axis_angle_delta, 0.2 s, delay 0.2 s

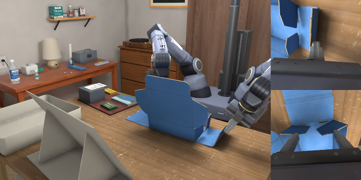R 527 -104 88, -1 1 -100, -100 -1 1, 92. L 530 223 65, 3 -46 -89, -5 89 -46, 0. Base. Camera 1479 532 570, -72 -61 -33, -64 77 -1

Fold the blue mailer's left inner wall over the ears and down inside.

right position: -0.3 0.4 -1.9; rotation: -0.17 -0.37 0.91 2.6; gripper: 9.3
left position: 0.1 -1.5 -2.6; rotation: -0.72 0.67 -0.17 0.1; gripper: 0.0
base: 0.0 0.0 0.0
